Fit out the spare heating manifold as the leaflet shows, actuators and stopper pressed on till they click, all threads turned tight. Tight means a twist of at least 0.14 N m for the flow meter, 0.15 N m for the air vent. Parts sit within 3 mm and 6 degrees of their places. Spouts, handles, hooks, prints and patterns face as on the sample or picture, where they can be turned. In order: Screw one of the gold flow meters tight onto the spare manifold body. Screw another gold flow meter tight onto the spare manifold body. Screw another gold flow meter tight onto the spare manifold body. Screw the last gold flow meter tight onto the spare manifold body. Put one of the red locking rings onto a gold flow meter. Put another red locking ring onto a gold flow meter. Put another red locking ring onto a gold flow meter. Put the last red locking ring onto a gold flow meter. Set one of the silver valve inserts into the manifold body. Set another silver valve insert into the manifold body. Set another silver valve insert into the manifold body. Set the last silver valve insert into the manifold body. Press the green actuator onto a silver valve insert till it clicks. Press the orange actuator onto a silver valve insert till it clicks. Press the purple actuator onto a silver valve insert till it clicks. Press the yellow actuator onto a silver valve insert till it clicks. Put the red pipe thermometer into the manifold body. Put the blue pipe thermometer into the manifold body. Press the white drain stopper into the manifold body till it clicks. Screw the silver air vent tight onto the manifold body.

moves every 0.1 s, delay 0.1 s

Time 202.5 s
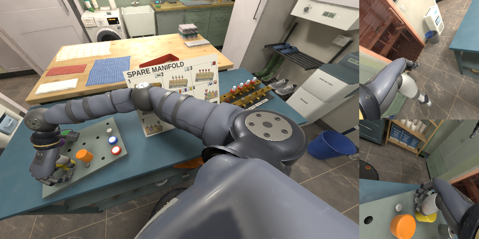C552 R396621278500600500477500403012t515531624i524558626m506559625r490540566l479539560e473568324 L359572175500600500596500473096t515512623i521394624m504394625r487393622l472396602e446520119 E455552

Rt501501500i499498499m500499500
Rt501506499i499496499m500499499r500500499l500500499
R500499500t501510498i499495499m500498498r500500497l500500497
R500494500e501493502
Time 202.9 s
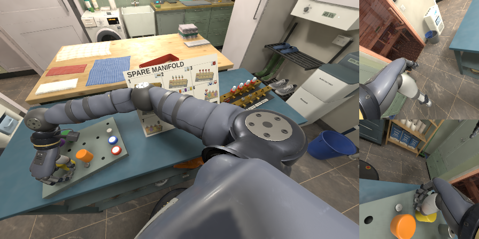C552 R396621278500600500477500403011t515532624i524557626m506558625r490540566l479539559e473568324 L359572175500600500596500473096t515512623i521394624m504394625r487393622l472396602e446520119 E455552

R501487500t501509497i499494498m500496498r500500497l501500497
R504477502500501500500i499493498r500500497
R509472504499503500500r500500497l501501498
R524475511500506500500t501509498r500500497l500500498
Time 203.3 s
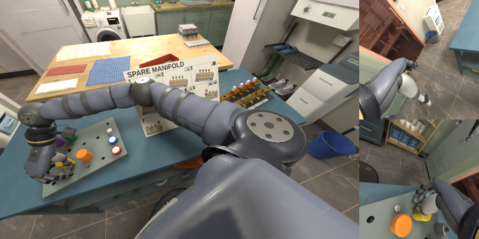C552 R397614278500600500476500403010t515532624i525557626m506557625r490540562l479540556e473564326 L359572175500600500596500473096t515512623i521394624m504394625r487393622l472396602e446520119 E455552

R539482519500510500500r500500497l500500498e539489540
R547486523499512500500t501510498m500495499l500500498e548490542
R549489523499512500500t501512497i498493498m500495498r500501498l500501498e551491537
R549490523500512500500e553490532
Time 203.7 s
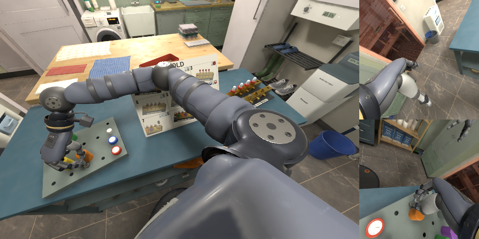C552 R413606286499600500462500408010t514532624i525556626m506557625r491540558l479540553e488560341 L359572175500600500596500473096t515512623i521394624m504394625r488393622l472396602e446520118 E455552

R549491523500512499500t502512496i498493497r499501499l500501499e555492527
R548491522500512499500r499501499l500501499e556493522
R548491523500512499500e559491518
R549492523500512499500e560492513
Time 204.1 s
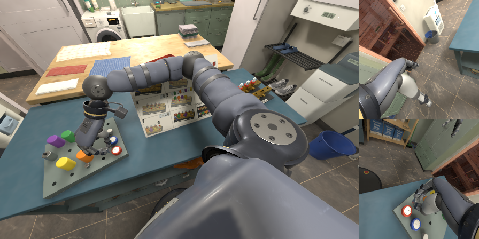C552 R434603296499600500445500416009t515533624i524556626m507557625r490541557l478541552e512556353 L359572175500600500596500473096t515512623i521394624m504394625r487393622l472396602e446520118 E455552

R549492523500512499500r500502499e562494508
R548493522499512500500e563496502
R548492523500512500500e565494497
R549493524500512499500e567495491
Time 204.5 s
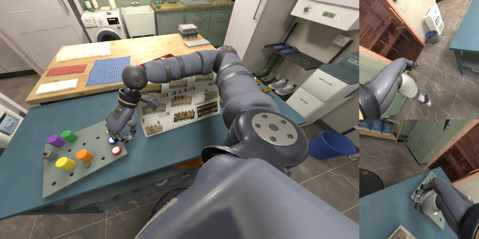C552 R455599306499600500431499428009t515533624i524556626m507557625r490543556l478542551e540553357 L359572175500600500596500473096t515512623i521394624m504394625r487393622l472396602e446520118 E455552

R549493523500513499500e566496485
R548492523500513499500
R548492523500512499500
R548493523500512499500
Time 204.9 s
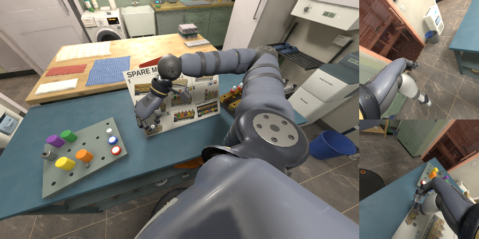C552 R476596316499600500418500443009t515533624i524556626m507557625r490543556l478542551e569551350 L359572175500600500596500473096t515512623i521394624m504394625r488393622l472396602e446520118 E455552

R549494524500512499500
R549493524500512500500
R548493524500512500500
R548495524500513499500
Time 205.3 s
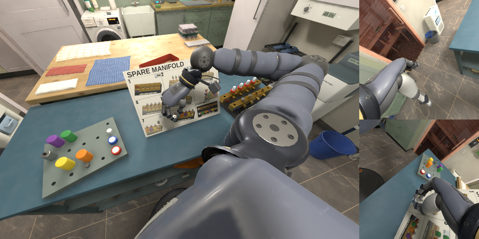C552 R498593326499600500409499459009t515533624i524556626m507557625r490543556l478542551e594551333 L359572175500600500596500473096t515512623i521394624m504394625r488393622l472396602e446520118 E455552

R548496524500513499500e534503453
R548496524500513499500e529505454
R548496524500513499500e521505457
R549498525500513499500e517504460
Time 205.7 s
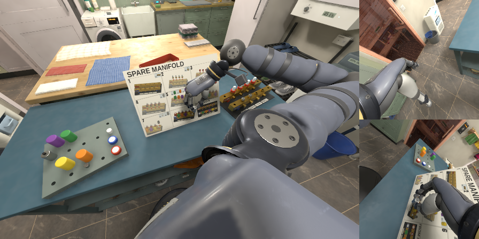C552 R519591337500600500403500477009t515533624i524556626m507557625r490543556l478542551e610551312 L359572175500600500596500473096t515512623i521394624m504394625r487393622l472396602e446520118 E455552

R548499525500512500500
R548501525500512500500
R548503525500512499500
R547504526500513499500
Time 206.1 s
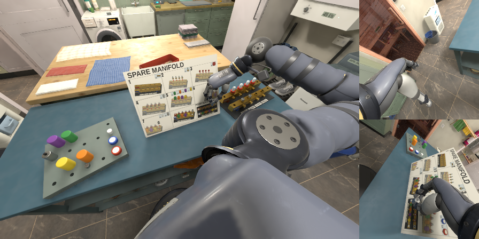C552 R537591346499600500400499494009t515533624i524556626m507557625r490543556l478542551e616553296 L359572175500600500596500473096t515512623i521394624m504394625r487393622l472396602e446520118 E455552

R547504526500513499500e503504485
R547505526500512499500
R547506526500512500500
R547507526500512500500
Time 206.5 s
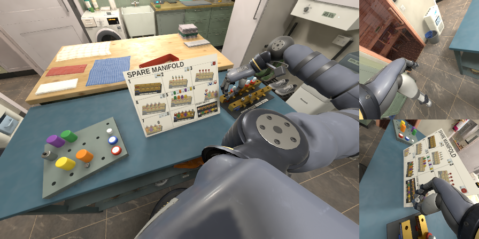C552 R558593358500600500401500512009t515533624i524556626m507557625r490543556l478542551e618554289 L359572175500600500596500473096t515512623i521394624m504394625r488393622l472396602e446520118 E455552

R547507526501512499500
R547507526501512499500
R546507526500513499500
R546508526500513499500
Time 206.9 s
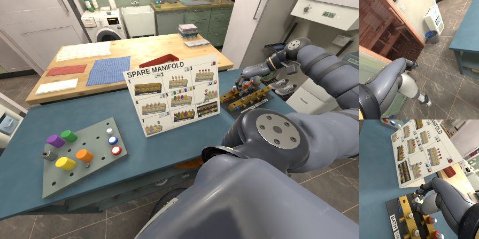C552 R581596370499600500405499533009t515533624i524556626m507557625r490543556l478542551e618554288 L359572175500600500596500473096t515512623i521394624m504394625r487393622l472396602e446520119 E455552

R546509526500512499500
R543509525501511500500
R540509523501511500500
R534509520500509499500
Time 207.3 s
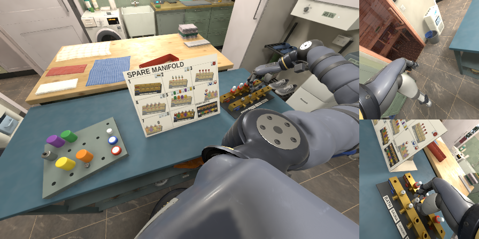C552 R601600381499600500413499549009t515533624i524556626m507557625r490543556l478542551e617554294 L359572175500600500596500473096t515512623i521394624m504394625r488393622l472396602e446520118 E455552

R529509517500508499500
R522509513501506499500
R516510509501504499500
R508510505
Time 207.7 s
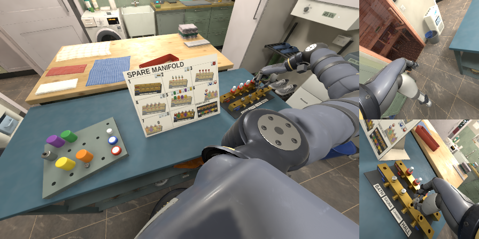C552 R612604387500600500418500558009t515533624i524556626m507557625r490543556l478542551e615555300 L359572175500600500596500473096t515512623i521394624m504394625r487393622l472396602e446520118 E455552

R502509502500501500500
R500505500
R500503500
hold
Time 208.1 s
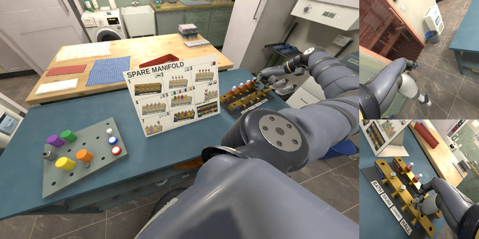C552 R614608389500600500420500559009t515533624i524556626m507557625r490543556l478542551e614557302 L359572175500600500596500473096t515512623i521394624m504394625r488393622l472396602e446520118 E455552

hold
hold
R499500499t503515495i498491497m499493497
R499502499t503516495
R499504499
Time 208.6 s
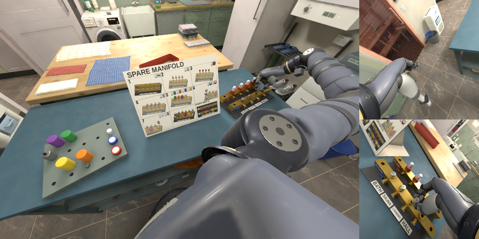C552 R614608389500600500420500559009t515533624i524556626m506557625r490543556l478542551e614557302 L359572175500600500596500473096t515512623i521394624m504394625r488393622l472396602e446520118 E455552

R499504500
R500505500
R500506500
hold
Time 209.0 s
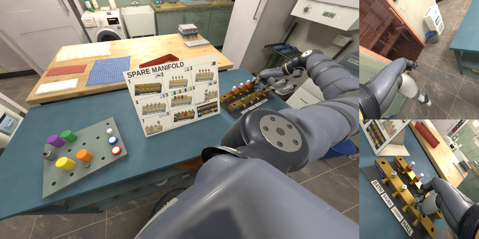C552 R613610389500600500420500559008t515533624i525556626m506556625r490543556l478542551e614557302 L359572175500600500596500473096t515512623i521394624m504394625r487393622l472396602e446520119 E455552

hold
hold
R502506500t503519494i497489496m500492497
R502509500t504526490i496485494m500489495
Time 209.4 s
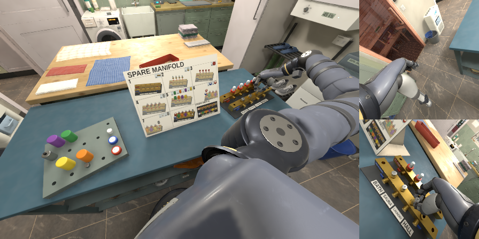C552 R613610389500600500420499559008t515533624i525556626m506556625r490543556l478542551e614558302 L359572175500600500596500473096t515512623i521394624m504394625r487393622l472396602e446520119 E455552

Rt504527489m500488494
Rm499488494
hold
hold
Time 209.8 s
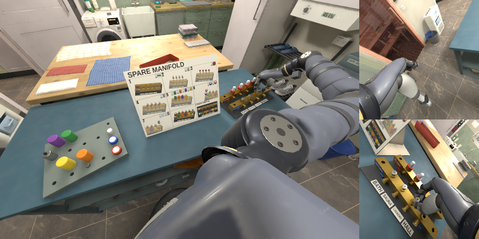C552 R613611389500600501420499559007t515534624i525557626m506557625r490543556l478542551e614558302 L359572175500600500596500473096t515512623i521394624m504394625r488393622l472396602e446520119 E455552

R501504500t502513496i498492497m500493497
R501501500t500499500i500499500m501500500
R501500500t500498500i500501500m501502500
R501499500t500497500i500502500m501503500
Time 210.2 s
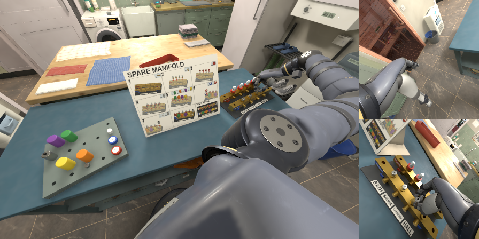C552 R613610389500600500419500559010t515533624i525558626m506558625r490543556l478542551e614558302 L359572175500600500596500473096t515512623i521394624m504394625r488393622l472396602e446520118 E455552

R502494499t500497500i500503500m500504500
R503489498t500497500i500503499
R502491498t501500500i499502499m500502500
Rt500501500i499504499m500502500r500499502l500499501
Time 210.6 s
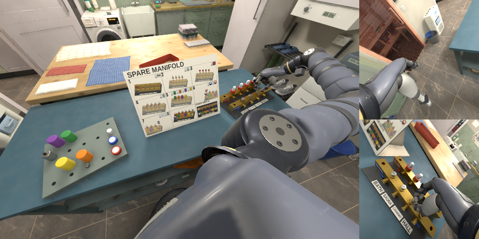C552 R614607388500600500420500559017t515530624i525561626m506562625r490543556l478542551e614557301 L359572175500600500596500473096t515512623i521394624m504394625r488393622l472396602e446520118 E455552

Rt500501500m500502500r500500504l500498504
Rt500503501i499495500m500495500r500498510l501498508
Rt500504501i500495500m500495500r500498508
Rt500504500i500495500m500495500
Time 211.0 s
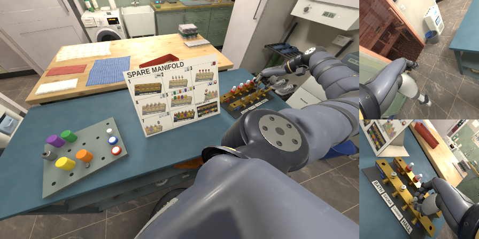C552 R614607388500600500420500559017t515531624i524563625m506562625r490542561l478539556e614557301 L359572175500600500596500473096t515512623i521394624m504394625r488393622l472396602e446520118 E455552

Rt500506500i500495500m500495500
Rt500505500i500495500m500495500
Rt500505500i500494500m500494500
R500501500t500505500i500494500
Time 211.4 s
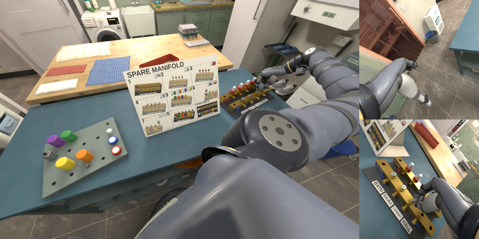C552 R614607388500600500420500559002t515538625i524555626m506554626r490540566l479539559e614557301 L359572175500600500596500473096t515512623i521394624m504394625r488393622l472396602e446520118 E455552

R501504500t500503499i499498499m500498499
R501508499t501513496i498493497m499494497r500500498l500500499
R501511499t502522491i497489495m499490495r500500497l500500497
R503513499t501518493i498491497m499492497r500500497l501500497
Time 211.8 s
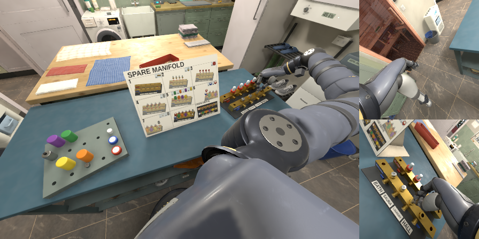C552 R614608388499600501419499559000t516543624i523549624m506549624r490540565l479539559e615557302 L359572175500600500596500473096t515512623i521394624m504394625r488393622l472396602e446520119 E455552

R503516500t501511496i499497499m500496499r500500497
R503518501t500505498i500501500m500499500r500500497l500501498
Rr500501498
Ri500501501r500501500
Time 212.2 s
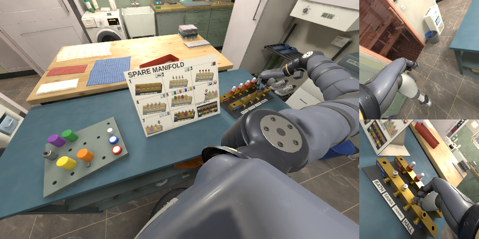C552 R614610389499600501420499560000t515543624i522547624m506547623r490540562l479540556e615558303 L359573175500600500596500473096t515512623i521394624m504394625r488393622l472396602e446520120 E455552

Rl500500501
hold
R502512501
R502515503
R502518504
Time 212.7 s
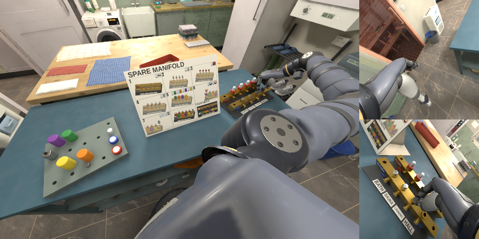C552 R614610388499600501420499559000t515541624i522546624m506547623r490541562l478540556e615558302 L359572175500600500596500473096t515512623i521394624m504394625r487393622l472396602e446520119 E455552

R502518504
R502517503
R502518502t501510497
R503519501t502511497i501502501m500499500
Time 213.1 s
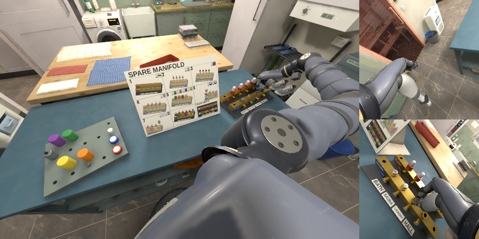C552 R614611390499600501420499560000t514540624i522545623m506547623r490541562l478540556e614559304 L359573175500600500596500473096t515512623i521394624m504394625r488393622l472396602e446520120 E455552

Rt503512496i501502500m500499500
Rt503513495i500501500r500500499l501500499
Rt503515495m500498499
hold
Rt504516495i500499500m500497499r500500499l500500499
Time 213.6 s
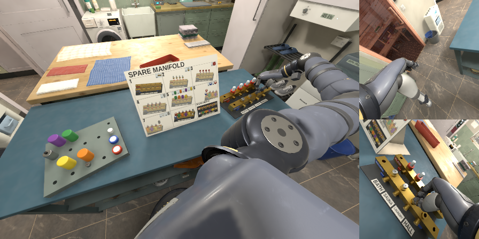C552 R614611390499600502420499560000t513541624i522545623m506546623r490541561l479540555e614559304 L359573175500600500596500473096t515512623i521394624m504394625r487393622l472396602e446520120 E455552

R504518499t504517494
R505518498
Rt503519493i499498499m499495498r500501499l500500499
R503517499i499497499
R503511500r499501499
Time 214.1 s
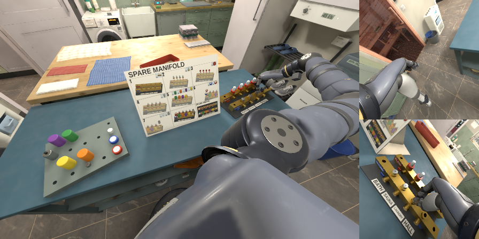C552 R615611389499600502420498560000t513541624i522545623m506546623r490542560l478540554e615559303 L359573175500600500596500473096t515512623i521394624m504394625r487393622l472396602e446520120 E455552

R502504500
R501499501t503511496i501503500m500501499r500499501l501500501
R500494501t502496499i502512502m501512501r500498503l500500503
R498487500t501485500i502517501m501518501r500499503l500499503
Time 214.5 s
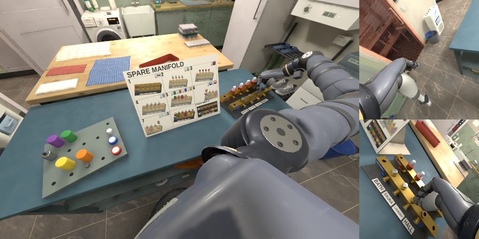C552 R614611388500600500420500559000t514543624i523549624m505549624r490541560l479540554e614558301 L359572175500600500596500473096t515512623i521394624m504394625r487393622l472396602e445520118 E455552

R496484498500499500500t500483501i501515501m501516502
R486485492500497500500i500510500m500510501r500500502l500500502
R473488486500494500500m500504500r500500502
R462490481500491500500r500500502l501500502
